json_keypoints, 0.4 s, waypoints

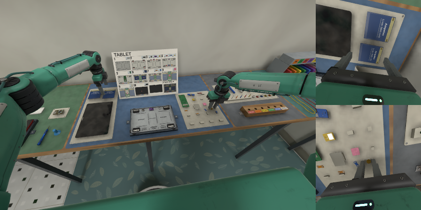R 573 -424 13, 0 0 -100, 0 -100 0, 22. L 797 258 65, -1 0 -100, 100 -1 -1, 98. Base. Camera 132 -12 573, 67 -10 -74, -14 -99 0
{"right": {"points": [572.6, -424.5, 133.4, 572.6, -403.0, 13.5, 572.4, -445.3, 13.3]}, "left": {"points": [797.8, 257.4, 184.5, 855.6, 257.2, 63.9, 737.6, 258.2, 65.1]}, "base": [0.0, 0.0, 0.000]}

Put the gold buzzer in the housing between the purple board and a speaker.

{"right": {"points": [572.6, -425.3, 127.1, 572.7, -403.9, 7.2, 572.5, -446.2, 7.1]}, "left": {"points": [797.5, 257.4, 184.7, 855.3, 257.1, 64.2, 737.3, 258.1, 65.3]}, "base": [0.0, 0.2, 0.000]}
